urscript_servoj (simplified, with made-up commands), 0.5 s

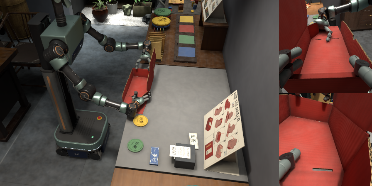R joints 32 10 47 87 -83 -25, 611 -107 827, 20 96 -22, 95 -14 27, 89, tips 0 -53 145, 12 53 147, -12 53 147. L joints 35 12 59 82 -99 -5, 580 117 902, -4 -95 -30, -99 8 -12, 82, tips 0 50 145, 12 -49 147, -12 -48 147. Torso joints 667. Base. Camera 795 -1454 2054, -11 74 -67, 99 14 -1
right: servoj([0.5607, 0.1673, 0.8172, 1.5132, -1.4446, -0.4417])
right: rq_move(75)
right: set_thumb([0.000, -0.053, 0.145])
right: set_index([0.012, 0.053, 0.147])
right: set_middle([-0.012, 0.053, 0.147])
left: servoj([0.6172, 0.2015, 1.0235, 1.4351, -1.7342, -0.0925])
left: rq_move(89)
left: set_thumb([0.000, 0.050, 0.145])
left: set_index([0.012, -0.049, 0.147])
left: set_middle([-0.012, -0.048, 0.147])
set_torso([0.667])
set_base([0.000, 0.000, 0.0000])

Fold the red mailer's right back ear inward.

right: servoj([0.5495, 0.1607, 0.7966, 1.4892, -1.4114, -0.5140])
right: rq_move(51)
right: set_thumb([0.000, -0.065, 0.143])
right: set_index([0.012, 0.052, 0.147])
left: servoj([0.6769, 0.1829, 0.8332, 1.3895, -1.7301, -0.2254])
left: rq_move(73)
left: set_thumb([0.000, 0.055, 0.145])
left: set_index([0.012, -0.053, 0.146])
left: set_middle([-0.012, -0.053, 0.147])
set_torso([0.665])
set_base([0.000, 0.000, 0.0001])
